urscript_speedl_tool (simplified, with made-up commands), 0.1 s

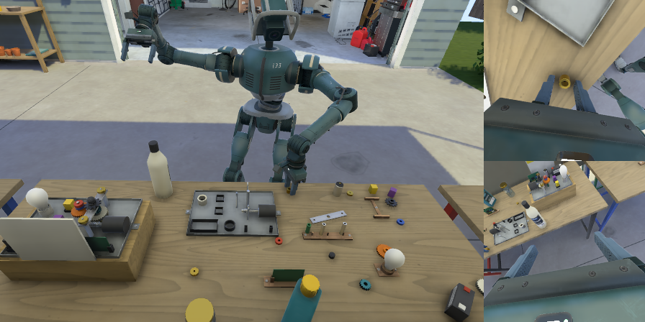R -423 335 1107, -14 69 -71, -98 0 20, 110. L 206 721 760, -1 100 0, -32 0 95, 38. Base. Camera 743, 1 61 79, 100 -2 0

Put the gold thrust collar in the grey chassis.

right: speedl(in_tool([0.000, 0.000, 0.000, 0.00, 0.00, 0.00]), a=5)
right: rq_move(0)
left: speedl(in_tool([0.000, 0.000, 0.000, 0.00, 0.00, 0.00]), a=5)
left: rq_move(219)
set_base([0.000, 0.000, 0.00])
